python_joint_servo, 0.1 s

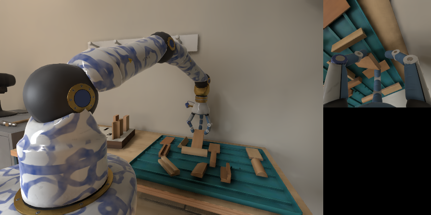R joints 10 59 -13 55 14 62 38, 678 -165 82, 9 0 -100, 50 -87 4, 51, tips 0 -35 146, 26 15 146, -31 19 146. Torso joints 587. Base. Camera -145 -261 314, 93 35 -15, 35 -93 3
arm.servo_j([0.173, 1.037, -0.220, 0.962, 0.248, 1.075, 0.659])
arm.gripper.move(0.051)
arm.move_thumb(0.000, -0.035, 0.146)
arm.move_index(0.026, 0.015, 0.146)
arm.move_middle(-0.031, 0.019, 0.146)
torso.move(0.587)
base.move(0.000, 0.000, 0.000)

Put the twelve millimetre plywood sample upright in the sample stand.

arm.servo_j([0.170, 1.023, -0.236, 0.924, 0.225, 1.201, 0.673])
arm.gripper.move(0.036)
arm.move_thumb(0.000, -0.032, 0.146)
arm.move_index(0.025, 0.014, 0.146)
arm.move_middle(-0.028, 0.014, 0.145)
